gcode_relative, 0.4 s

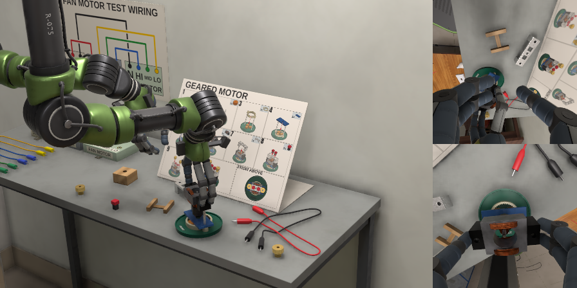R 409 -126 102, 0 0 -100, -8 -100 0, 84, tips 0 -51 145, 12 51 146, -12 51 146. L 373 8 183, 27 -20 -94, 89 43 16, 30, tips 0 24 146, 12 -23 146, -12 -24 146. Base. Camera -266 -1453 855, 44 81 -39, 87 -50 -4

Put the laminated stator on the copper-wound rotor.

T1 G91 G1 X0.5 Y0.1 Z-9.6 A0.0 B0.0 C0.0 S69.3
T2 G91 G1 X0.0 Y0.0 Z0.0 A0.0 B0.0 C0.0 S30.3
